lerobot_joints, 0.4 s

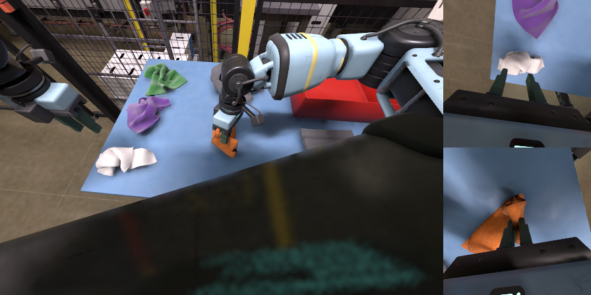R joints 113 37 -98 113 -85 75 31, 410 -106 65, -16 16 -97, -67 71 23, 10. L joints 124 51 -92 107 96 -92 34, 489 250 173, 0 -1 -100, -38 -92 1, 40. Torso joints 405. Base. Head -17 63. Camera 175 -19 489, 43 -13 -89, -30 -95 0
{"right_j1.pos": 113.5, "right_j2.pos": 36.7, "right_j3.pos": -98.2, "right_j4.pos": 113.2, "right_j5.pos": -84.9, "right_j6.pos": 75.3, "right_j7.pos": 31.2, "right_grip.pos": 9, "left_j1.pos": 124.4, "left_j2.pos": 50.9, "left_j3.pos": -92.0, "left_j4.pos": 107.4, "left_j5.pos": 96.2, "left_j6.pos": -91.8, "left_j7.pos": 34.0, "left_grip.pos": 37, "t1.pos": 404.6, "forward.pos": 0.0, "left.pos": 0.0, "turn_left.pos": 0.0, "pan.pos": -17.3, "tilt.pos": 63.0}

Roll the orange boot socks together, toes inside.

{"right_j1.pos": 109.5, "right_j2.pos": 37.5, "right_j3.pos": -95.6, "right_j4.pos": 101.2, "right_j5.pos": -72.2, "right_j6.pos": 76.6, "right_j7.pos": 6.9, "right_grip.pos": 5, "left_j1.pos": 124.4, "left_j2.pos": 50.9, "left_j3.pos": -92.0, "left_j4.pos": 107.4, "left_j5.pos": 96.1, "left_j6.pos": -91.8, "left_j7.pos": 34.0, "left_grip.pos": 37, "t1.pos": 405.0, "forward.pos": 0.0, "left.pos": 0.0, "turn_left.pos": 0.0, "pan.pos": -17.3, "tilt.pos": 62.9}
